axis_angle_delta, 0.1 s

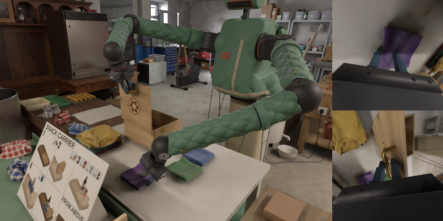R 785 -144 324, -38 -6 -92, -92 -12 38, 18. L 888 158 23, 6 -44 -90, 14 -89 44, 34. Camera 1325 798 616, -60 -72 -35, -77 63 2

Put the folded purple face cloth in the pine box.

right position: 0.0 0.0 0.0
left position: 0.0 -0.4 -0.3; rotation: -0.87 -0.29 -0.41 1.3; gripper: 2.4
